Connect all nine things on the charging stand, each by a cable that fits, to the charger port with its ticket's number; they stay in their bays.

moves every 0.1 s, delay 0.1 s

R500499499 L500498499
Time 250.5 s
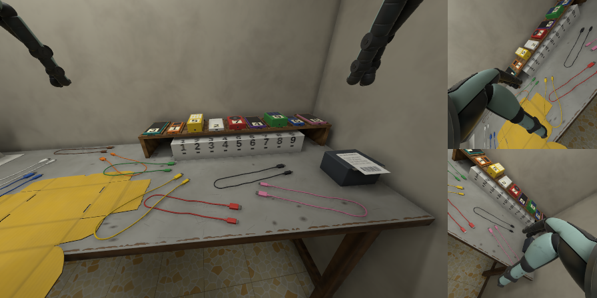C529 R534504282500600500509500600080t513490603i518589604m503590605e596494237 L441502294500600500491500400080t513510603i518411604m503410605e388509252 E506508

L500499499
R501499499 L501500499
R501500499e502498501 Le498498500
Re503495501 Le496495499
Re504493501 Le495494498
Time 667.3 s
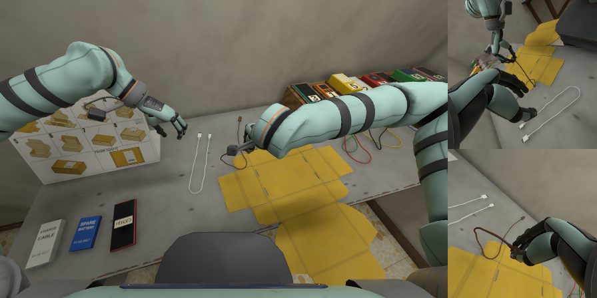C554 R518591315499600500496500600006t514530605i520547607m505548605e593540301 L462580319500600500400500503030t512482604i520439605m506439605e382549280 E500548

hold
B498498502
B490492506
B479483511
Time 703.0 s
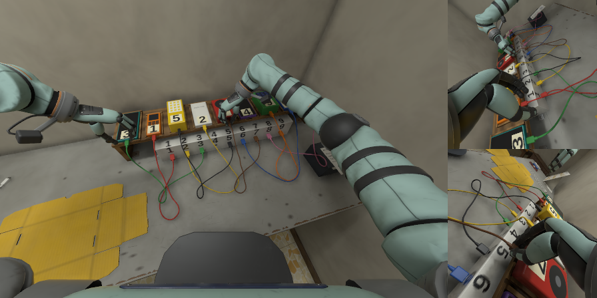C554 R503601356500600499404499473004t517531604i521547606m508549605e568565308 L428580315500600499415500448028t513481605i520440605m506440606e368530245 E500548

R501499504
R499499503
hold
R500499503500500500500
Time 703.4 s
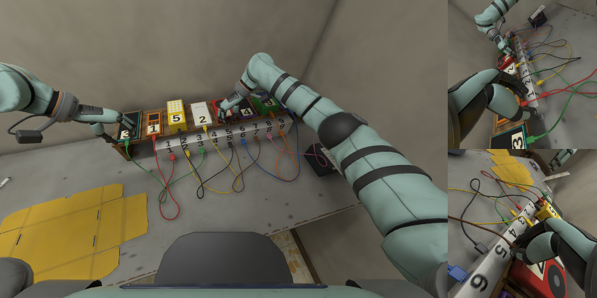C554 R502601356500600499404500473004t517532604i521549607m506549605e567564308 L428580315500600499415500448028t513481605i520440605m506440606e368530245 E500548

hold
hold
hold
hold
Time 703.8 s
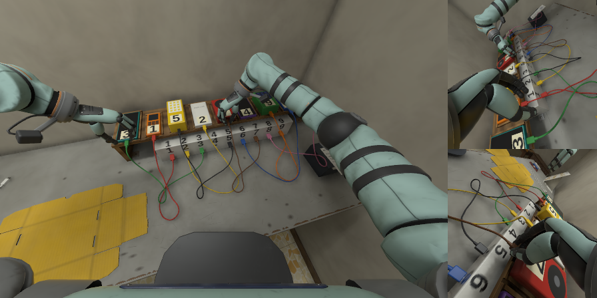C554 R502601356500600499404500473004t517532604i521549607m506549605e567564308 L428580315500600499415500448028t513481605i520440605m506440606e368530245 E500548

R500499501
R501499500
R501499499
R501499498
R501499498
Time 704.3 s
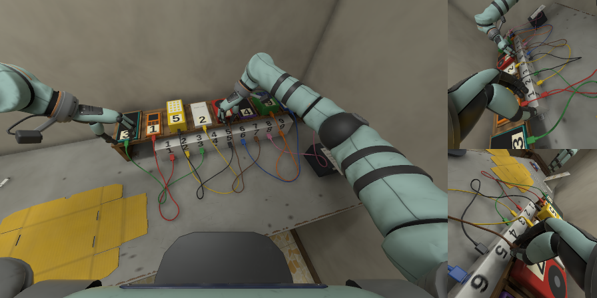C554 R503601355500600499404500473004t516532604i521548607m506549605e568565307 L428580315500600499415500448028t513481605i520440605m506440606e368530244 E500548

hold
hold
Rt501520491i497487495m499491495
Rt501500500i500499500m500499500
Rt500499500i500501500m500501500
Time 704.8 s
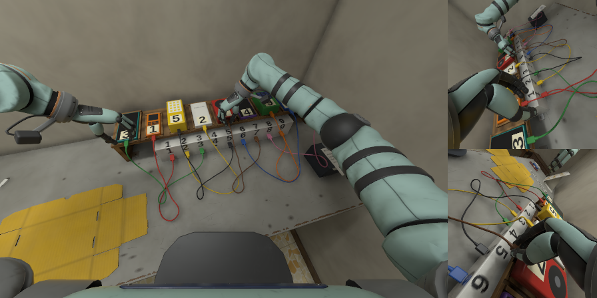C554 R503601354500600499404500473005t516531604i520549607m506549605e569565307 L429580315500600499415500448028t513481605i520440605m506440606e368529244 E500548

Rt500499500i500502500m500502500
Rt500499499i500502499m500502499
Rt500498500i500503500m500503500
Rt499492500i499509499m500508500
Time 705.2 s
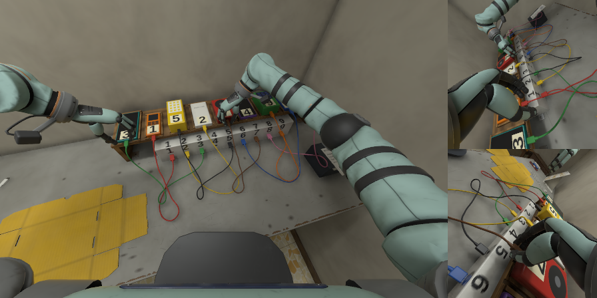C554 R503601354500600499404500473010t516528604i521551606m506551605e569565307 L429580315500600499415500448028t513481605i520440605m506440606e368529244 E500548

Rt498490500i499510499m500509500
Rt498492500i499507499m500506500
Rt498496500i500503499
hold
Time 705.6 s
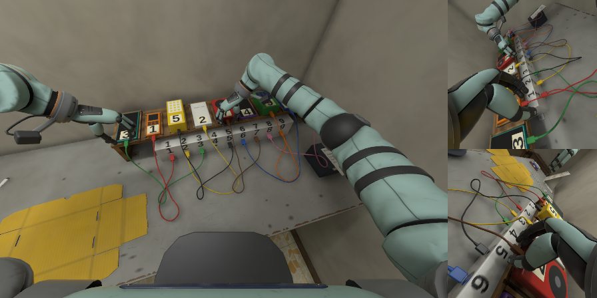C554 R503601354500600499404500473028t514519604i520560605m506560605e569565307 L429580315500600499415500448028t513481605i520440605m506440606e368529244 E500548

Ri500499500
Rm499500500
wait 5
R502492495
R504479488501500500500
